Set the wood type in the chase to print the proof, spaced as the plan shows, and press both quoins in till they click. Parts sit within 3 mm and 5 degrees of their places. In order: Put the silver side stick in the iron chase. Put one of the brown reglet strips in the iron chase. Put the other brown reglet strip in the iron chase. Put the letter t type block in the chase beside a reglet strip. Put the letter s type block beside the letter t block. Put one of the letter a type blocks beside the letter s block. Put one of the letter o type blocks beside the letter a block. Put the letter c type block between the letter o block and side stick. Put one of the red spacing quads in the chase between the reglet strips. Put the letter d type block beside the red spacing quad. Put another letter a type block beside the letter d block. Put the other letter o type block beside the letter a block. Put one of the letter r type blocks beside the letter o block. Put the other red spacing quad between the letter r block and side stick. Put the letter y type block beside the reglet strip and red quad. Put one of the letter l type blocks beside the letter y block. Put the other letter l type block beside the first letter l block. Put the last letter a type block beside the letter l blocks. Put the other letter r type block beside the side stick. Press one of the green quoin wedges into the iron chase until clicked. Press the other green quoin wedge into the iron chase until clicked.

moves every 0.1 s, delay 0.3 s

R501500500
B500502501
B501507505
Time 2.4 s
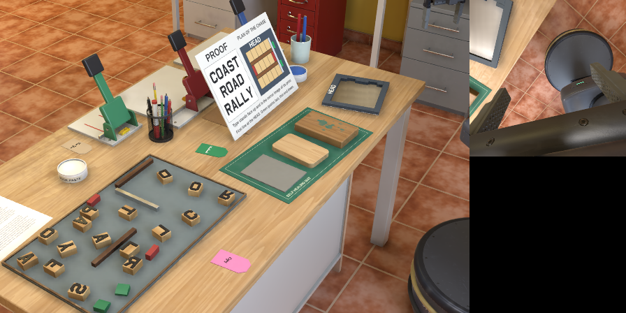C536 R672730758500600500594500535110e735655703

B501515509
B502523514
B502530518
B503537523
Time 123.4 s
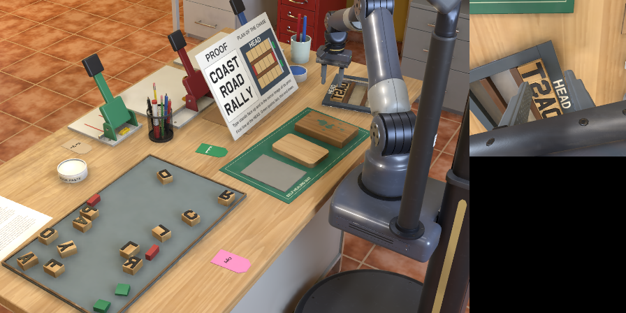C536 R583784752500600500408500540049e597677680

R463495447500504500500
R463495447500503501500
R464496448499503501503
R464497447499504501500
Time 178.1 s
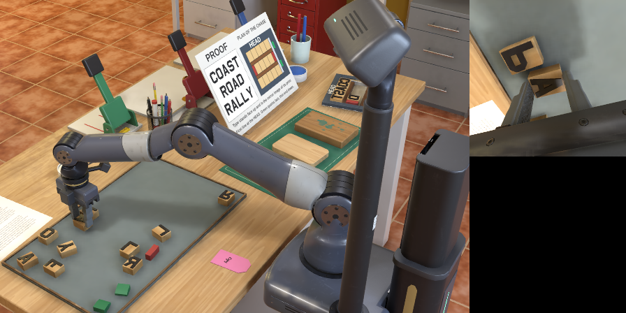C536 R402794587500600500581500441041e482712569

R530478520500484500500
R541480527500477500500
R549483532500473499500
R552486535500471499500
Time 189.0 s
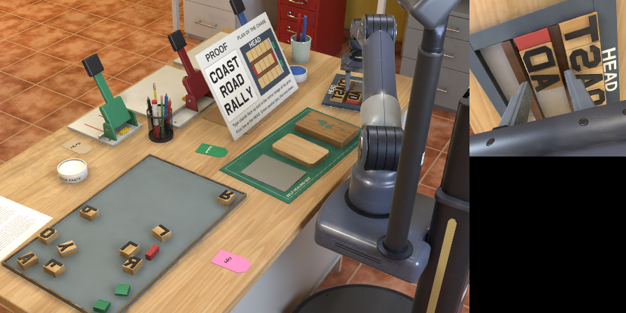C536 R608789761500600500405500532046e603698681

R467476478500492500503
R464482467500491501500
R461486457500490501500
R460489452499490500500
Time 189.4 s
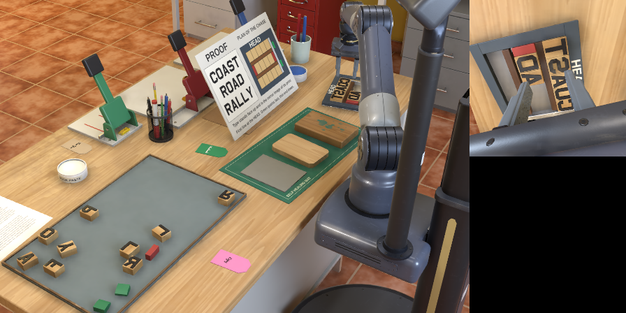C536 R595775756501600501403500523046e597688674

R461492451499490500500
R462494450500490500500
R463495449500490500503
R464497449499490500500
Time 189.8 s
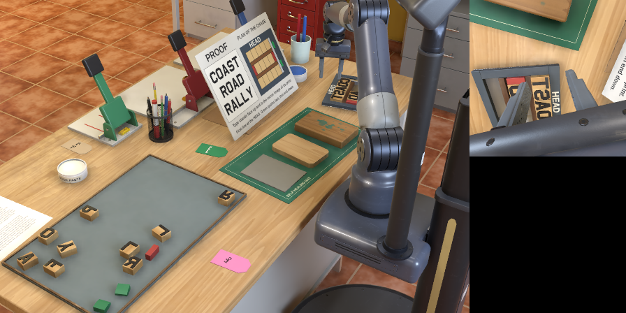C536 R579770738500600500400500508049e590675659

R465498449499490501500
R464498448500490501500
R465498449500491500500
R465499449499491500500
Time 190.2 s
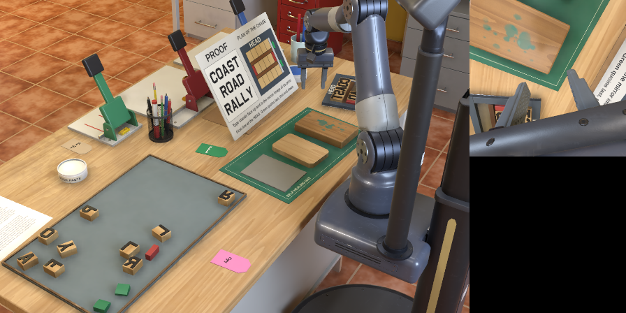C536 R562768716501600500400501493052e585666644

R465500449499490500500
R463501450500490501503
R461501452500490501500
R458502454499490500500
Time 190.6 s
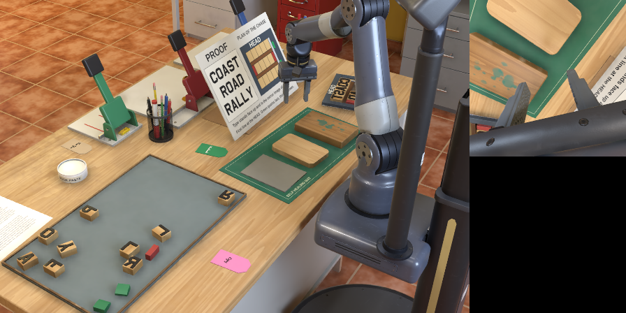C536 R547767693501600501402501478052e582661630

R456503458499489500500
R452505461499488501500
R448506464499488501500
R446507469499489500500
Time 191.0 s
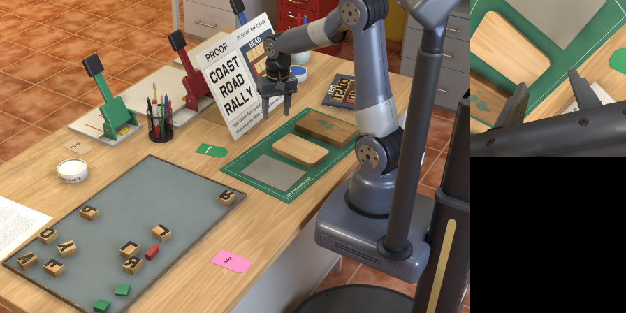C536 R530768672501600501407501464055e578660623

R444508474500488500500
R441510480500488501500
R440511486499488501500
R439512491499487501500
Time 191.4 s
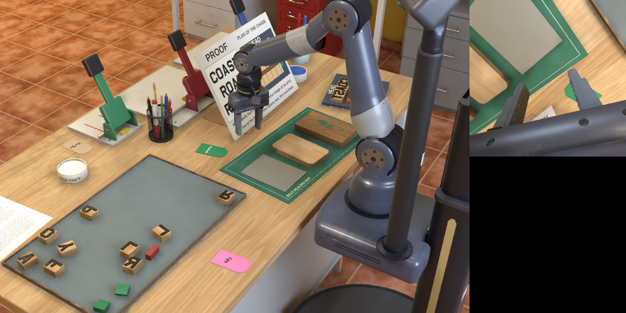C536 R504772655501600501416501445055e565664622

R440513496500488501500
R438514502500488501500
R438515507500489501500
R440515512500489501500
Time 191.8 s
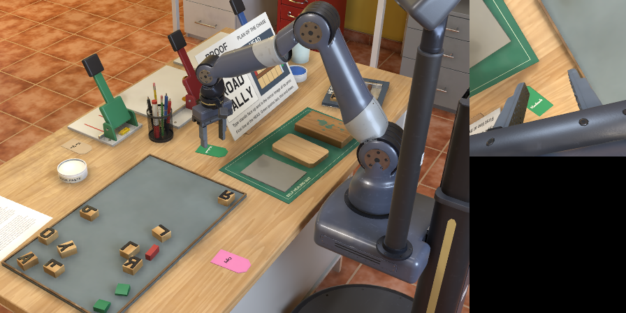C536 R481776651500600500426500432055e546675624

R444515514500490501500
R451513515500491501500
R459511515500493501500
R473507512500495501500
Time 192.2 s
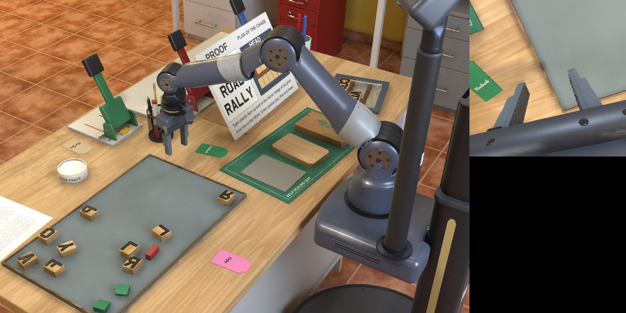C536 R452784654500600500440500420055e527696629

R484505509
R494501505500499500500
hold
R501499500
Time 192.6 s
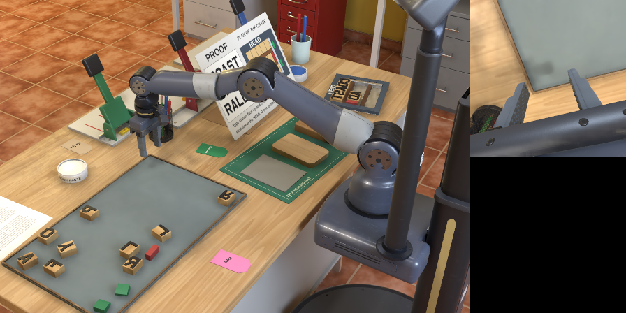C536 R439788658500600500447500415055e518716632

hold
hold
hold
R502499501
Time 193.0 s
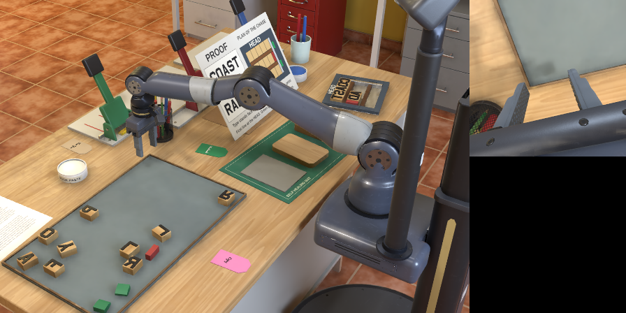C536 R438788659500600500447500415055e517718632

R503499502
hold
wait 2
B500502500
B500508500
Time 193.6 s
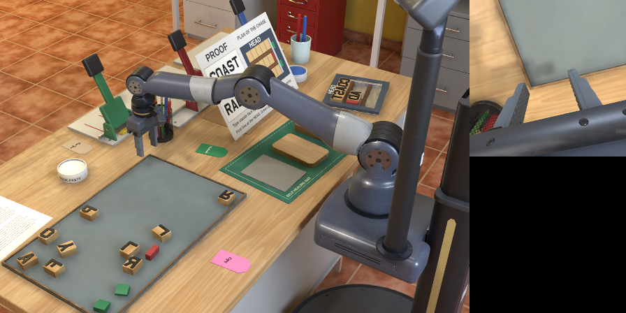C536 R438788659500600500447500415055e518717632

B500518500
B500528500
B500537500
B500544500
B500551500
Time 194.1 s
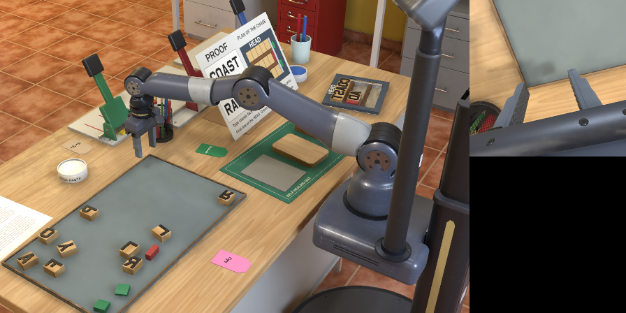C536 R435788655500600500447500415055e514717626

B500557500
B500562500
B500565500
B501567500
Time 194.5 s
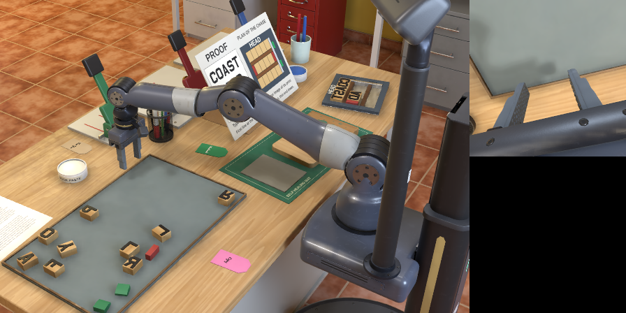C536 R424788638500600500447500415055e502717608

B501568500
B500567500
B500564500
B500559500
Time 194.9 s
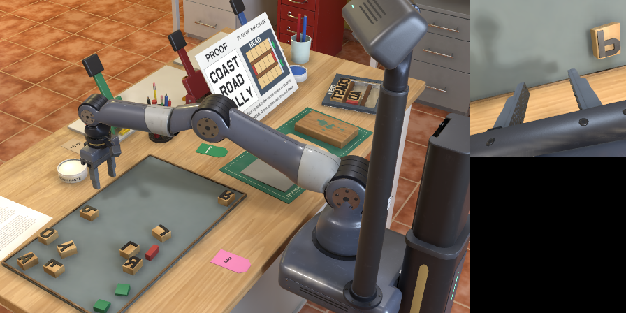C536 R408788614500600500447500415055e485717584

B500555500
B500549500
B500541501
B500534500
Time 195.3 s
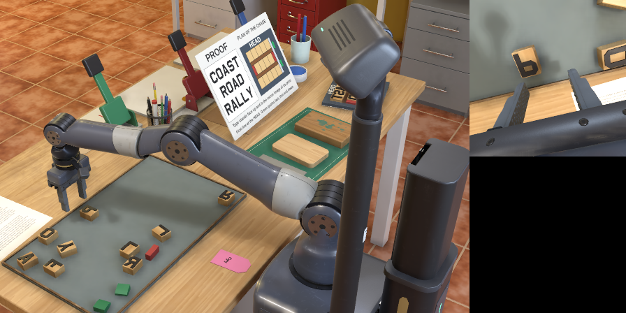C536 R391788588500600500447500415055e471717561

B500524500
B500515500
hold
hold
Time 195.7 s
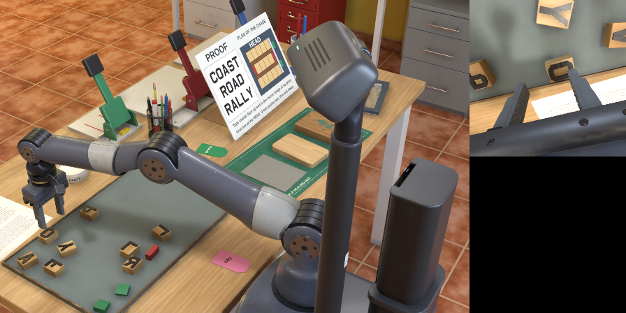C536 R383788576500600500447500415055e462717549

R501500501500500500495 B500500500
R500504500
R500510499
R501513501
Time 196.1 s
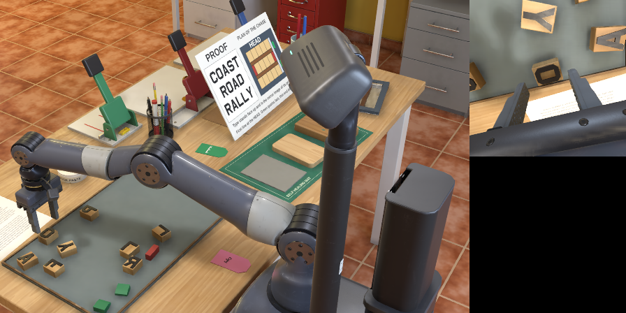C536 R382788575500600500447500415055e461718547

R501514501500500501500
R501512501
R501509500
R501506500
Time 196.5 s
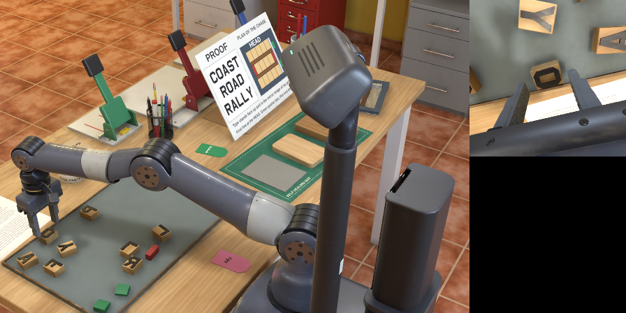C536 R381793575500600500447500415050e461720548

R501503500
R501501500
hold
R501499500500500500485
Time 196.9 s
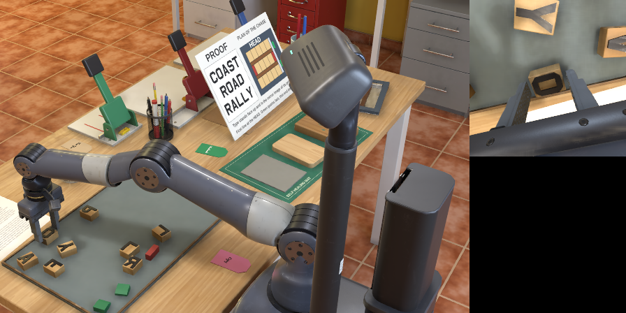C536 R381797575500600500447500415050e460721548

hold
hold
hold
hold
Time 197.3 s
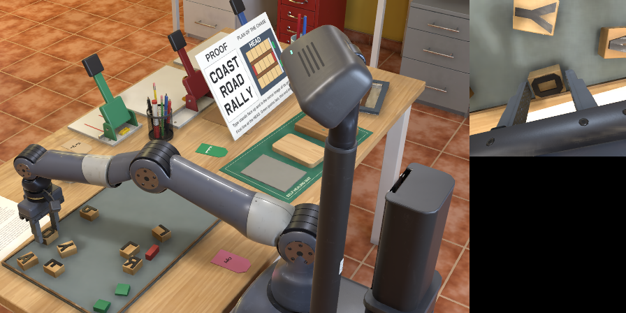C536 R381797575500600500447500415041e460721548

hold
R501493500
R502487500
R503480501
R505476503500501500500
R514476509500503500500
